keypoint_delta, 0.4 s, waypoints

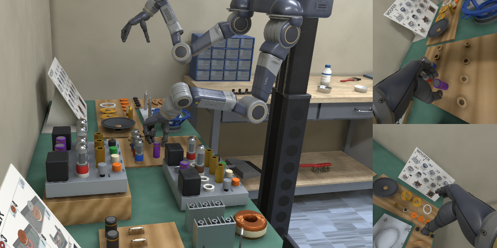R -232 220 1857, 0 100 0, -97 0 -25, 96, tips 15 -12 123, 21 106 124, 4 106 125, -13 107 122, -28 104 102. L -81 531 1319, 1 100 0, 81 -1 -58, 39, tips 15 -20 124, 24 -73 125, 6 -74 125, -10 -41 66, -22 -39 59. Base. Camera 595, 2 33 95, 100 -6 0

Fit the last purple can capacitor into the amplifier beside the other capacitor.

R500500500500500500500500500t500500500 L500516501489501507510500492t500494500i500507500m500509500r500500500l500500500 B500500500
